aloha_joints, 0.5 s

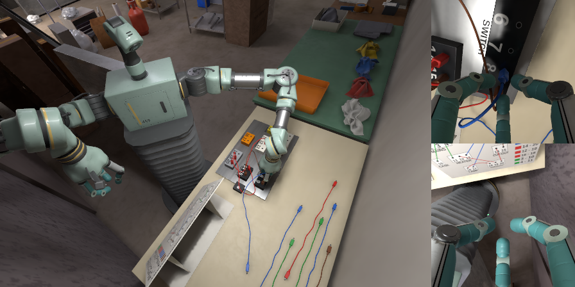R joints 123 29 -89 96 -106 130 -66, 436 -122 467, 0 0 -100, -1 -100 0, 23, tips 0 -20 147, 17 10 146, -17 9 146. L joints 88 75 -111 110 -120 81 98, 390 424 89, -1 -4 -100, 9 100 -4, 23, tips 0 20 146, 17 -10 146, -17 -10 147. Torso joints 439. Base. Camera 762 154 947, -59 8 -80, 27 96 -10
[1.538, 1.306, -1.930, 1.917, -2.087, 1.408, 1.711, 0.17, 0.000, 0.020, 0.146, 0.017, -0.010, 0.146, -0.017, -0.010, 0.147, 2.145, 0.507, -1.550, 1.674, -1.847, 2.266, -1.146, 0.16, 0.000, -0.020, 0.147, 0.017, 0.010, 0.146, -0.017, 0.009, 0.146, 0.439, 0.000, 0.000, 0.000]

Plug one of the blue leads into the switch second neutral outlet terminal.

[1.523, 1.309, -1.932, 1.916, -2.089, 1.390, 1.716, 0.07, 0.000, 0.013, 0.147, 0.012, -0.007, 0.147, -0.012, -0.007, 0.147, 2.145, 0.507, -1.550, 1.674, -1.847, 2.266, -1.145, 0.16, 0.000, -0.020, 0.147, 0.017, 0.010, 0.147, -0.017, 0.010, 0.147, 0.439, 0.000, 0.000, 0.000]
